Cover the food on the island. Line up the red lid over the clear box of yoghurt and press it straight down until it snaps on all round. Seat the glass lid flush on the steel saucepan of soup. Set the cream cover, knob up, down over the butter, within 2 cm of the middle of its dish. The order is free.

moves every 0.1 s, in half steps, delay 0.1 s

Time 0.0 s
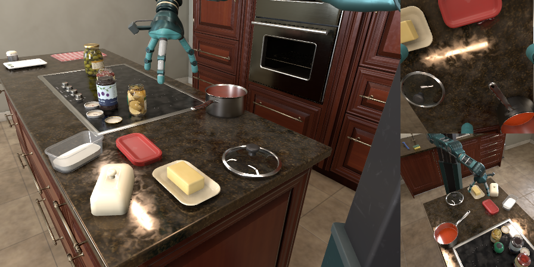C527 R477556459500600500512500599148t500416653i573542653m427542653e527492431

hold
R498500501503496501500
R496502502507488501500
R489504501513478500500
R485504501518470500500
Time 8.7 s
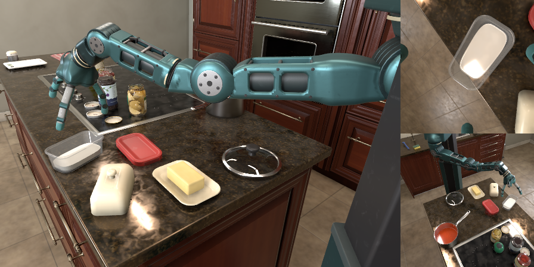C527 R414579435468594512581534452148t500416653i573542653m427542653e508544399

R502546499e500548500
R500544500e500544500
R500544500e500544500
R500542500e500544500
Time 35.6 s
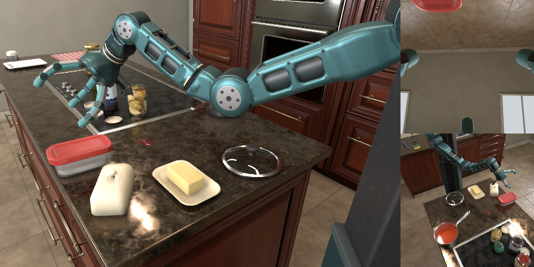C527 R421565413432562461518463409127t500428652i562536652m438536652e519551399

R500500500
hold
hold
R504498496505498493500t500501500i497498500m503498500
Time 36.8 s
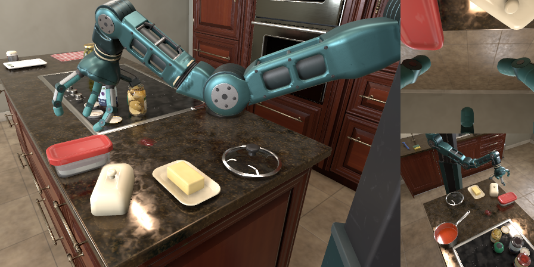C527 R432571406461589475515479403084t500443652i541524652m459524652e515547391

R541532471521492470500t500509500i490494500m510494500
R539534471521492470500t500512500i490494500m510494500
R538538472522492469500t500512500i490494500m510494500
R536546473522492469500t500512500i496498500m504498500
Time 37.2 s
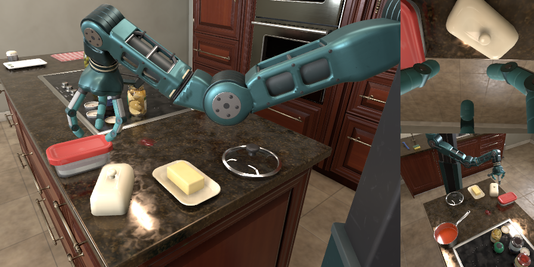C527 R442578400482598488518491402058t500456652i530517652m471517652e514549384

R529552477522494471500t500512500i496498500m504497500
R519552484513496482500i499500500m501500500
R508546494507498492500t500507498i488493496m512493496
R504530500t500501500i498499500m502499500
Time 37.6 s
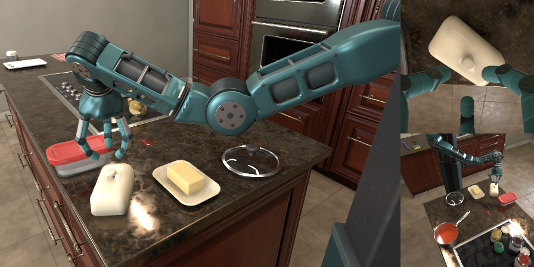C527 R447588397499600500521500402042t500470652i525514652m475514652e514550377

Rt500503500i497498499m503498499
R500500500t500514496i487492494m513492494
Rt500500501i503502501m497502501
R500502500t500498501i505503502
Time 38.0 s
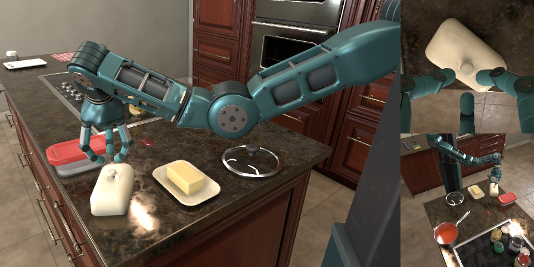C527 R448591397500600500521500402020t500479650i515509649m485508649e515552376

R500516500
R500530500
R500538500
R500540500
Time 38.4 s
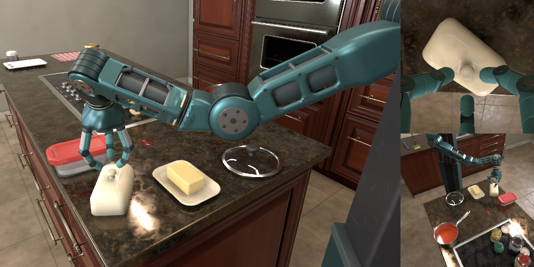C527 R447595397500600500521500402037t500473652i523513652m477513652e515553376

R500536500
R503528501
R503516501
hold
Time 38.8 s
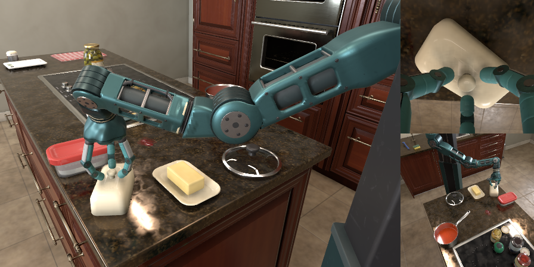C527 R448602397500600500521500402037t500473652i523513652m477513652e517555376

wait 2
Rt500504500i496498500m504498500
hold
Rt500504500m504498500
Rt500504500i496498500m504498500
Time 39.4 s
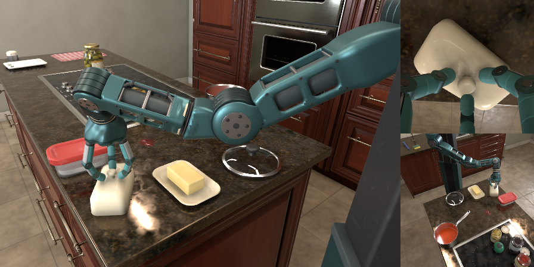C527 R448602397500600500521500402032t500476652i521512652m479512652e517555376

Rt500504500i496498500m504498500
Rt500504500i496498500m504498500
Rt500504500i496498500m504498500
Rt500502500i496498500m501500500
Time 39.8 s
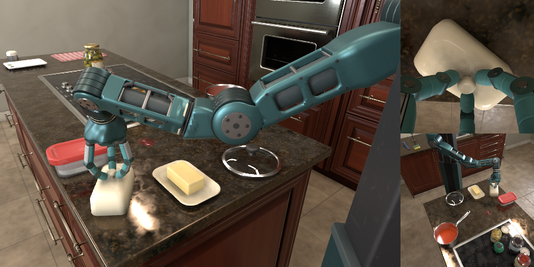C527 R448602397500600500521500402023t500480652i517510652m483510653e517555376

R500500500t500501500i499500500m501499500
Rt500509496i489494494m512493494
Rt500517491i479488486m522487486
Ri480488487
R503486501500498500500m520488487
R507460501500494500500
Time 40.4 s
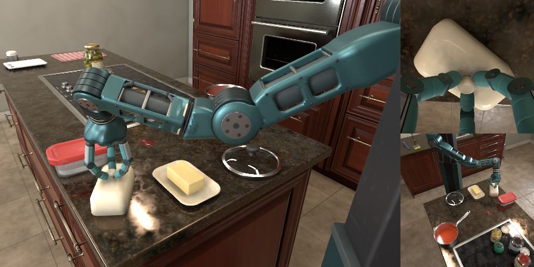C527 R448602397500600500521500402017t500483652i514508652m485509652e517555376

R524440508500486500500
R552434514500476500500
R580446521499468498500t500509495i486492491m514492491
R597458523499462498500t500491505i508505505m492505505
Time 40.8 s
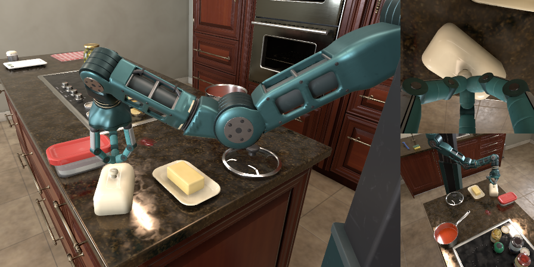C527 R453592398499600500530501405000t500492647i506503647m494503647e520559377

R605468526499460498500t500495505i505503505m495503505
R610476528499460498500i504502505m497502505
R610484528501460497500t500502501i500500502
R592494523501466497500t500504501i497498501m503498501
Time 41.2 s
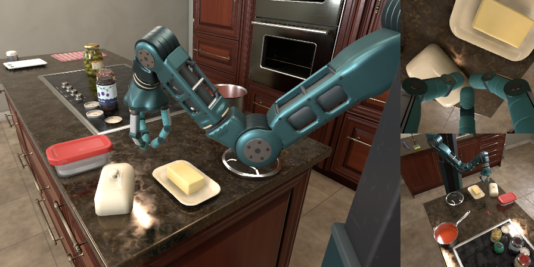C527 R473584404499600500555501416009t500486652i511506652m489506652e531572381

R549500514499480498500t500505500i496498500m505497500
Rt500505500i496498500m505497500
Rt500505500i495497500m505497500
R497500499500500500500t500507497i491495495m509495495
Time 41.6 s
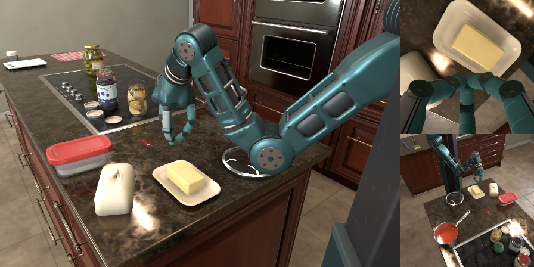C527 R485584407499600500567500426001t500491653i508505653m493504653e538577384

R492500497500506500500t500503497i494497496m506497495
R479500495500514500500t500493498i504503497m496503497
R451498486500522500500t500483500i514508500m486508500
R418500478500528500500t500482501i517510501m483510501
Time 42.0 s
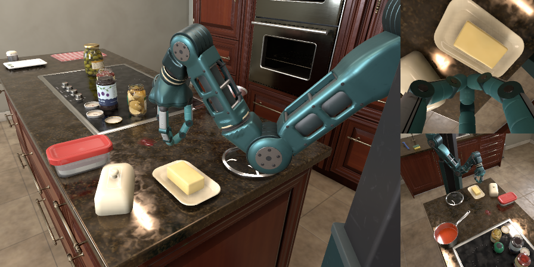C527 R483584406500600500564500423001t500491652i507504652m493504652e537576384

R397502473500530500500i513508501m486508501
R392506471500532500500m493504500
R397510473500534500500
R403518477501534502500
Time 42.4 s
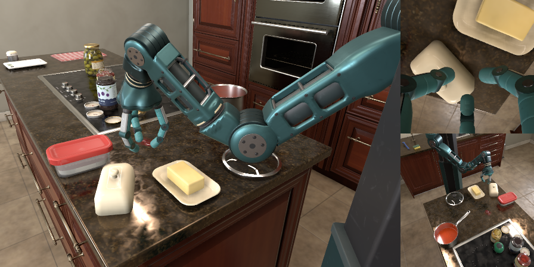C527 R464584401500600500546499411036t500473653i523513652m477513653e525566380

R427526483501528502500
R459536489501518502500
R484530495
R497516499
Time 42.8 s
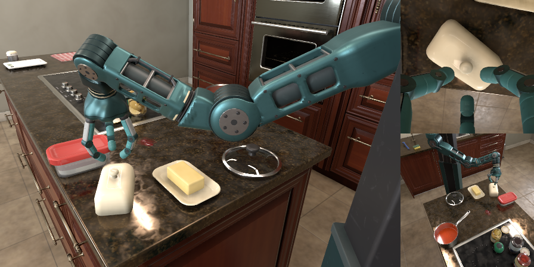C527 R449590397501600500528500404037t500473653i523514652m477514653e516553377

hold
hold
R500502500
R500516500
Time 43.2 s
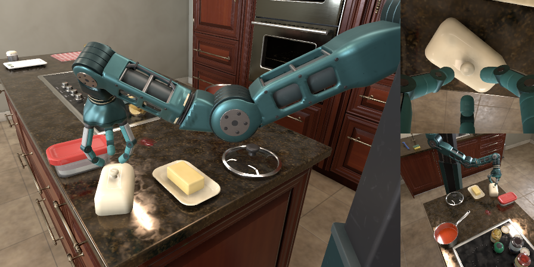C527 R449592397500600500528500404037t500473653i523514652m477514653e516554377

R502530499
R503540501
R503540501
R500534500
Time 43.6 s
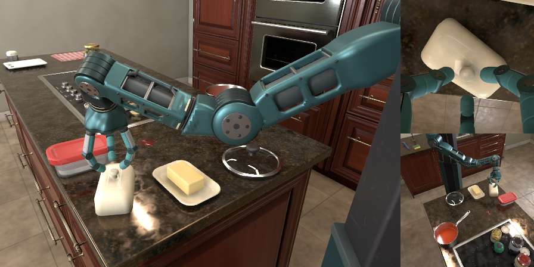C527 R449597397500600500528500404037t500473653i523514652m477514653e517556377

R500528500
R500516500
hold
hold
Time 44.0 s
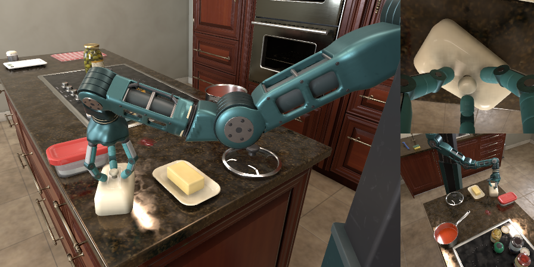C527 R449603397500600500528500404037t500473653i523514652m477514653e518557377

Rt500504500i498499500m502499500
Rt500506500i496498500m504497500
Rt500506500
Rt500506500i496498500m504497500
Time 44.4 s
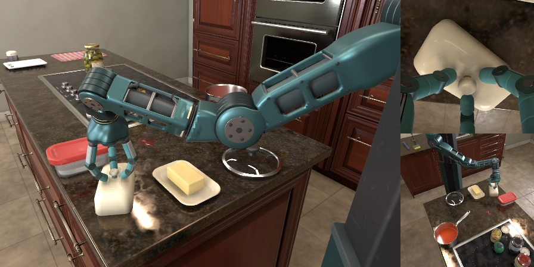C527 R449603397500600500528500404031t500477653i521512652m479512653e518557377

Rt500506500i496498500m505497500
Rt500506500i496498500
Rt500501499i496498500m505497500
Ri496498500m501500499
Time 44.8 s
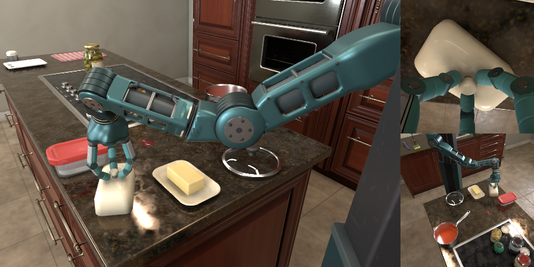C527 R449603397500600500528500404021t500483653i517510653m483510653e518557377

Rt500506498i495497498m506496497
Rt500516493i485491491m517490490
Rt500524488i475486483m526485483
Rt500524486i473484480m528483480
R502494499
